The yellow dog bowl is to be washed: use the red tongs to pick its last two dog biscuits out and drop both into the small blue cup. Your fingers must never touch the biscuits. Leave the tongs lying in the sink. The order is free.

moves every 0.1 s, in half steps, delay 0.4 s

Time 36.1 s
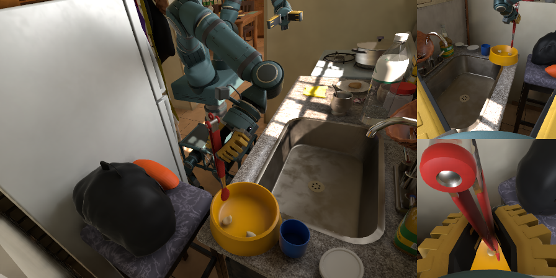C536 R492580340433552448438499579011e481523430 L574550515479508402403514522087e548483605

R502500500500498500500
hold
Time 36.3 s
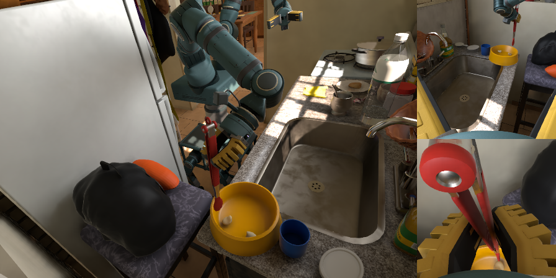C536 R490580337431548446439500579011e481525429 L574550515479508402403514522087e548483605

hold
R500502498502500496500
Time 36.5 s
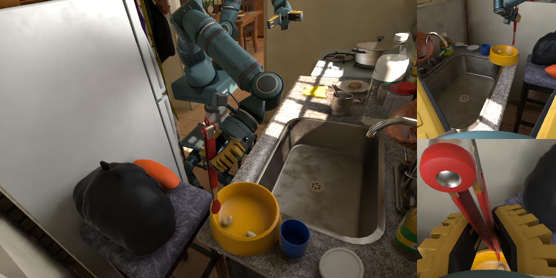C536 R490580337430548446439500579011e481525429 L574550515479508402403514522087e548483605

R500506496505500492500
R498510494509500489500
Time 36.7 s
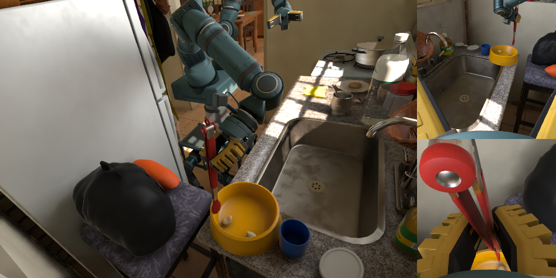C536 R490580337431548446438500579011e481525429 L574550515479507402403514522087e548483605

R499516492513500487500
R499530492511500489500
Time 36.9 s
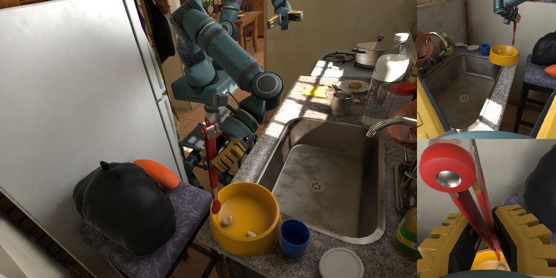C536 R490580337431548446438500579011e481525429 L574550515479507402403514522087e548483605

R501544492507500491520
R500540496
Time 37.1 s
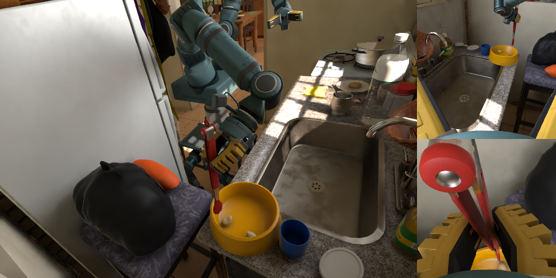C536 R490581336433552447438501579011e480526429 L574550515479507402403514522087e548483605

R500530498
R500512500
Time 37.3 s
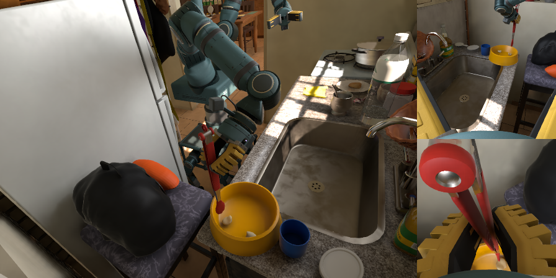C536 R490583335436557449438500579011e480528428 L574550515479507402403514522087e548483605

hold
R500500500500500500496
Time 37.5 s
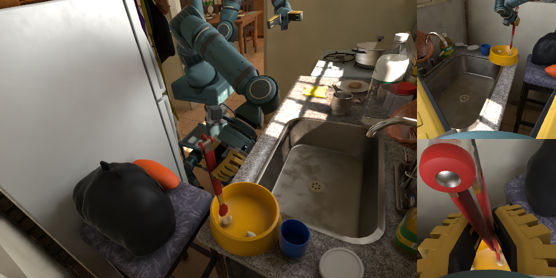C536 R490588334437560451438500579011e480530426 L574550515479508402403514522087e548483605

R500500500
hold
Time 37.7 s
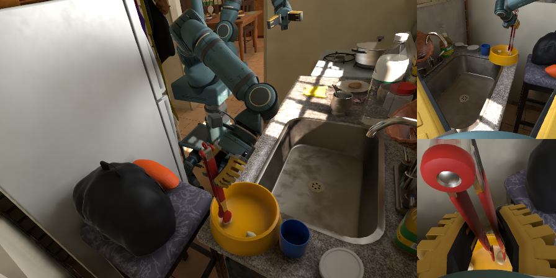C536 R490591334437560451438500579031e480531426 L574550515479508402403514522087e548483605

hold
hold
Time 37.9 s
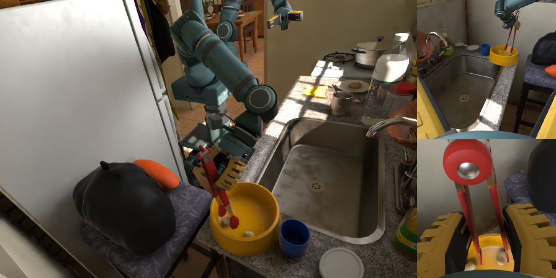C536 R490591334437560451438500579031e480531426 L574550515479507402403514522087e548483605

hold
hold
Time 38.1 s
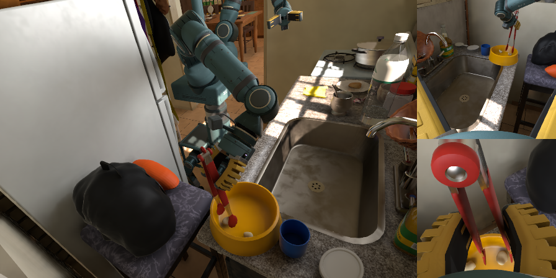C536 R490591334437560451438500579031e480531426 L574550515479507402403514522087e548483605

R498506502
R498514502
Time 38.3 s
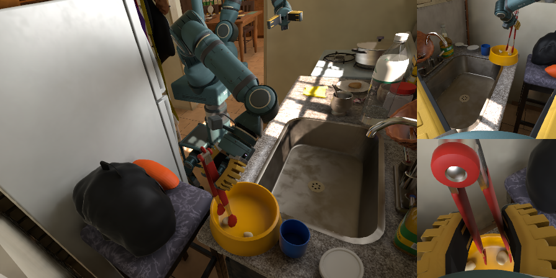C536 R490591334437560451438500579030e480531426 L574550515479507402403514522087e548483605

R496522504
R496522504
R498516502
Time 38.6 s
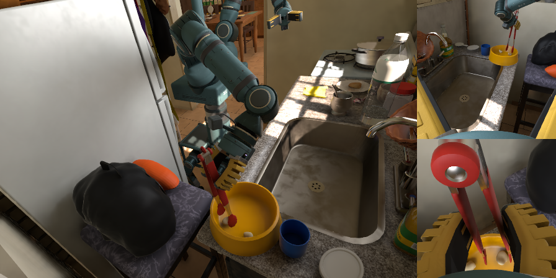C536 R490592334437560451438500579030e480531426 L574550515479507402403514522087e548483605

R500508500
hold
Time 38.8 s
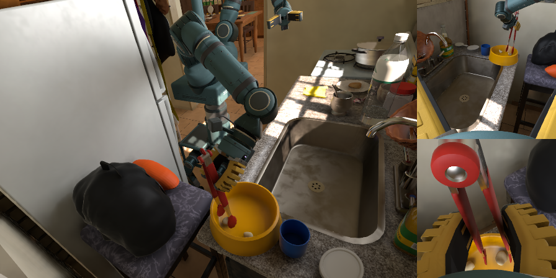C536 R489594335437560451438500579030e480532426 L574550515479507402403514522087e548483605

R500502500
R500502500500500500490
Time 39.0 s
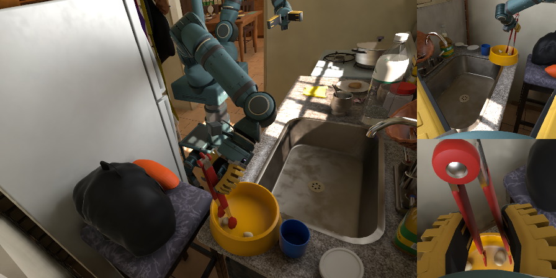C536 R489596335437560451438500579030e480533425 L574550515479508402403514522087e548483605

R500502500500500500490
R500502500500500500490
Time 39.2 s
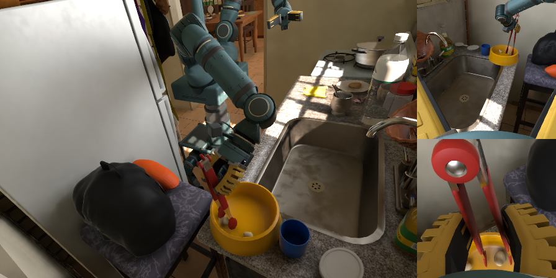C536 R489596335437560451438500579030e480533425 L574550515479507402403514522087e548483605

hold
R500502500500500500490
hold
